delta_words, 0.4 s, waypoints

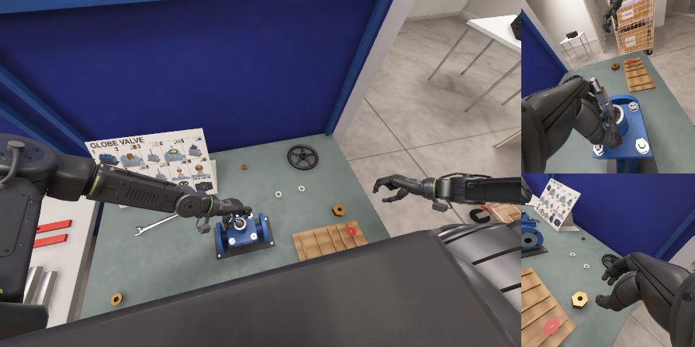R 408 595 283, -39 92 -10, -54 -14 83, 26, tips 13 20 104, 20 59 105, 5 58 105, -8 34 55, -18 33 50. L -68 621 194, 22 93 -30, -84 2 -55, 24, tips 14 -14 91, 13 -65 91, 6 -36 62, -8 -34 55, -18 -33 50. Base. Head -13 58. Camera 796, 0 85 53, 100 0 0

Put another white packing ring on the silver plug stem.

R right 0 open 1t500499499r500500500l501500499 L left 33 up 34 away 49 tipaway 0t500500500i500500500m500500499r500500500l500500500 B500500500 E500500
